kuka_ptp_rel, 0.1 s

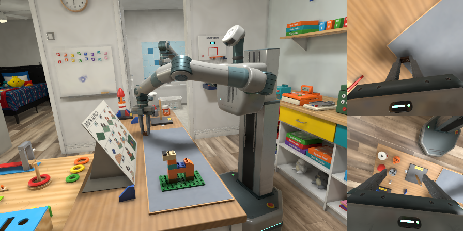R joints 151 81 -114 121 -62 116 -135, 363 -471 1050, 0 0 -100, 0 100 0, 128. L joints 106 -7 -121 72 117 -66 119, 626 -121 788, 0 0 -100, -78 63 0, 30. Torso joints 558. Base. Camera 858 1078 1224, -32 -91 -27, -94 34 -5

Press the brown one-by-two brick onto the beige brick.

L: PTP_REL {A1 0.52, A2 0.27, A3 0.21, A4 0.43, A5 0.09, A6 -0.05, A7 -0.38}
L: GRIP(20.5)
